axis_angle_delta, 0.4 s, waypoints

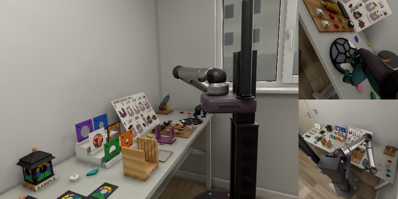R 138 -361 27, 7 -18 -98, 99 16 4, 14, tips 16 26 107, 17 65 108, 6 44 65, -10 42 58, -21 41 53. Base. Camera 258 1208 485, 18 -97 -18, -98 -17 -6

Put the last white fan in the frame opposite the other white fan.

position: 0.0 -0.1 -0.7; rotation: 0.05 0.96 -0.26 1.7; gripper: 1.1; thumb: 0.0 0.2 -0.1; index: 0.1 -0.3 -0.1; middle: 0.0 0.0 0.1; ring: 0.0 0.0 0.1; little: 0.0 0.0 0.0
base: 0.0 0.0 0.0
